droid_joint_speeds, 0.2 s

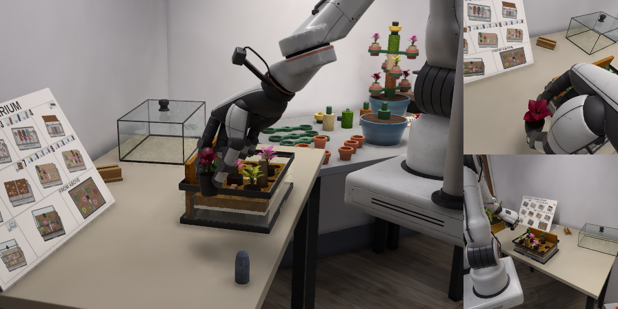R joints -82 4 126 -67 52 132, 254 495 154, 2 43 -90, 96 -26 -10, 10, tips 20 43 177, 32 95 179, 8 52 100, -13 48 93, -28 49 85. Torso joints 473. Base. Camera -567 1185 526, 71 -64 -30, -67 -74 0

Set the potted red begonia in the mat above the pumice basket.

[0.77, -0.56, 0.18, 0.85, -0.84, -1.51, 1.00, 0.000, 0.000, 0.000, 0.000, 0.000, 0.000, 0.000, 0.000, 0.000, 0.000, 0.000, 0.000, 0.000, 0.000, 0.000, 0.000, 0.000, 0.000, 0.00]
